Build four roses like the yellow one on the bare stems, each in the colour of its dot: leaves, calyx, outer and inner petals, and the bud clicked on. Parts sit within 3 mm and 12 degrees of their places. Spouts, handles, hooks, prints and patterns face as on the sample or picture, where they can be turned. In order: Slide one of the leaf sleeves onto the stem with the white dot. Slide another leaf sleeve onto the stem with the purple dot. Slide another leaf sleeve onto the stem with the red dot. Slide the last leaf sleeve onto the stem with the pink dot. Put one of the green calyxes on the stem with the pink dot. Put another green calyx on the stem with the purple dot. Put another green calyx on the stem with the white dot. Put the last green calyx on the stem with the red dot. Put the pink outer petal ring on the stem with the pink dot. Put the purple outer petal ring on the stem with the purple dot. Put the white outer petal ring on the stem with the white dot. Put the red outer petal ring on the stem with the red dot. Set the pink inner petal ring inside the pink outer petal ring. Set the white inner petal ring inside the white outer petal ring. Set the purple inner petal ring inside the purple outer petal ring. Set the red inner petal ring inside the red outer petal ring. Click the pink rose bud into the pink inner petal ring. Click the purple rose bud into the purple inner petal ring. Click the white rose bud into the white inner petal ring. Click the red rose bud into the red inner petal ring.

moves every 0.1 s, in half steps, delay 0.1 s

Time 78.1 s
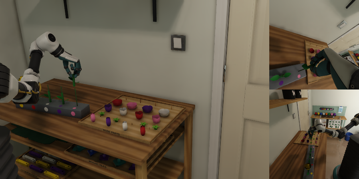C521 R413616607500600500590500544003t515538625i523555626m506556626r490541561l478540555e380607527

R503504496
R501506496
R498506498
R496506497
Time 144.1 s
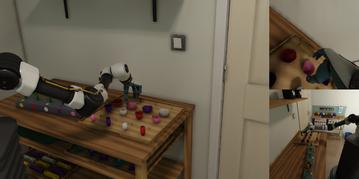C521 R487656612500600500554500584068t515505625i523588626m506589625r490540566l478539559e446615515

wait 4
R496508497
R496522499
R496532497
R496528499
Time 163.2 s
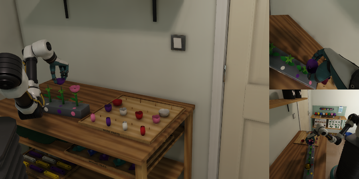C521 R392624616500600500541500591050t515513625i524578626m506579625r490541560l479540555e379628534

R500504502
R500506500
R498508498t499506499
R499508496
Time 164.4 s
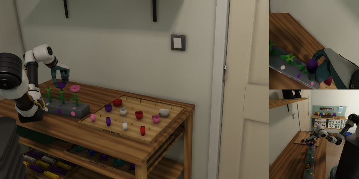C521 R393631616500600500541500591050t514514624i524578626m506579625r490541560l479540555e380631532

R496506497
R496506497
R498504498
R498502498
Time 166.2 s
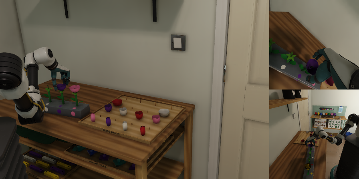C521 R393633616500600500541500591068t515505625i524588626m506588625r490541562l478539558e380632530

R509452497r500500502
R521448497
R547462498500502500500r500500502
R574480496500506500500r500499501
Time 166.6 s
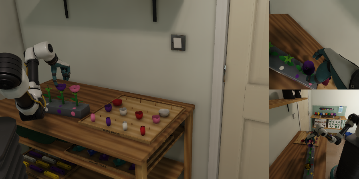C521 R395626616500600500541500591068t515505625i524588626m506588625r490541565l478539560e382629534

R598494496500508500500
R610500494500508500500
R612500494500510500500
R613502492500512498500
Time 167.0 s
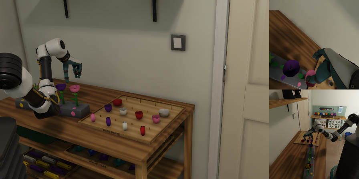C521 R413624616500600499545500589068t515505625i524588626m506588625r490540566l478539560e399628534

R611508490502512498500
R609514488502512500500
R612520484500512500500
R612522482500514500500
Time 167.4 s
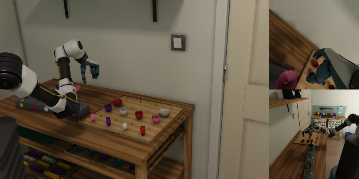C521 R436626615500600500552500585068t515505625i524588626m506588625r490540566l478539560e421625529

R609524479500514500500
R607524477502514498500
R607524475502514498500
R608524471500516498500
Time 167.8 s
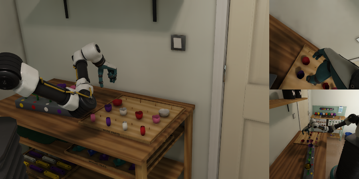C521 R459632612500600500560500580068t515505625i524588626m506588625r490540566l478539560e439619519

R607524467500516500500
R605524465500514500500
R604524462500512500500
R604524460500512498500
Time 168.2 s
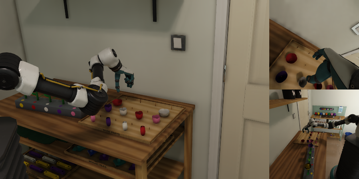C521 R481638606500600499568500573068t515505625i524588626m506588625r490540566l478539560e452611510

R602524458502514498500
R603524454502514498500
R601524452500512500500
R599524451500510500500
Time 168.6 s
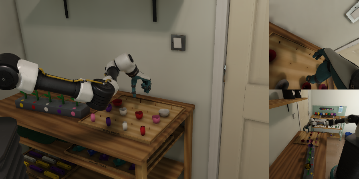C521 R502644598500600500574500567068t515505625i524588626m506588625r490540566l478539560e460602503

R595522453500508498500
R586524455500508498500
R565528464
R543534475500504500500
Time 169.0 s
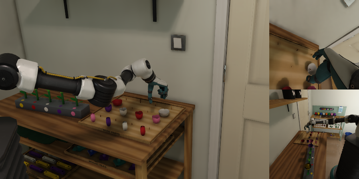C521 R524650588500600500579500561068t515505625i524588626m506588625r490540566l478539560e461600504

R521530485
R505522493
hold
R494500497
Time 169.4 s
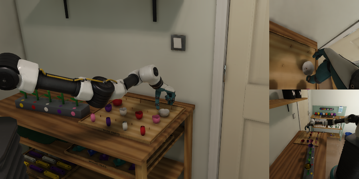C521 R529656586500600500579500561068t515505625i524588626m506588625r490540566l478539560e458603507

hold
hold
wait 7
R495494495
hold
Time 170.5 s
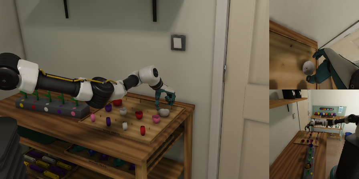C521 R529656586500600500579500561068t515505625i524588626m506588625r490540566l478539560e458603507

hold
hold
R495508495
R495522495
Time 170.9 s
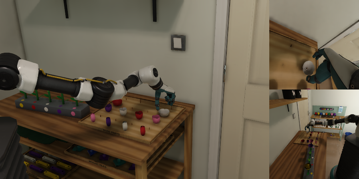C521 R529656586500600500579500561068t515505625i524588626m506588625r490540566l478539560e458603507

R494530497
R496528497
R494520497
R495510495
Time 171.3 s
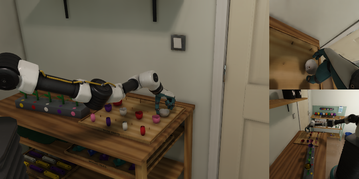C521 R529663586500600500580500561068t515505625i524588626m506588625r490540566l478539560e456605509

R494502497
hold
hold
R497494495
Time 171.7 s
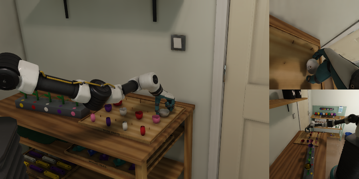C521 R529664586500600500579500561068t515505625i524588626m506588625r490540566l478539560e455606510

hold
Rt500504500i500496500m500495500
hold
Rt500504500i500496500m500495500
Rt500504500i500496500m500495500
Rt500504500i500496500m500495500
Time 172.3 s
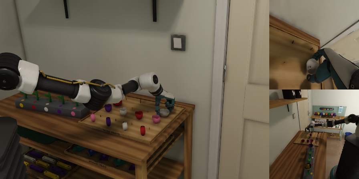C521 R529664586500600500579500561060t515509625i524584626m506583625r490540566l478539560e455606510

Rt500504500i500495500m500495500
Rt500504500i500495500m500495500
Rt500504500i500495500m500495500
Rt500499500i500495500m500500499
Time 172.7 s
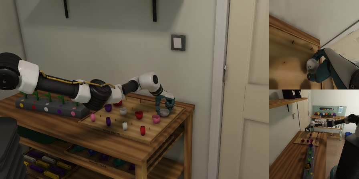C521 R529664586500600500580500561051t515512625i524579626m506578626r490540566l478539560e455606510

Rt500502500i500499500m500499500
Rt500506499i500499499m500498499r500500498l501500498
Rr500500497
R494486497i499498500m500497500l501500497
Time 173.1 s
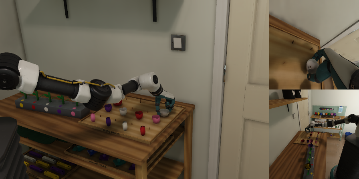C521 R529664586500600500580500561050t515512624i524578625m506578625r490540565l479539559e455606510

R494472497i499497500r500500497
R494454497m500496499l500500498
R488436498m500496499r500501498l500501498
R471432505
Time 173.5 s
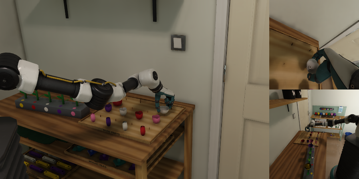C521 R528658586500600500580500561050t515512624i523577625m506577625r490540561l479539556e457605508

R445442515
R419454525500498500500
R402460530
R393462533500498500500
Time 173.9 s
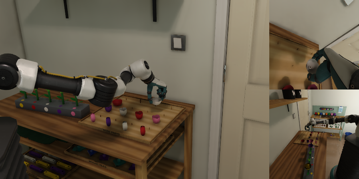C521 R517648590501600500579499561050t515512624i523577625m506577625r491541561l479540555e462599500

R391462535500498502500
R391462535500496502500
R391462535
R393462533500496500500
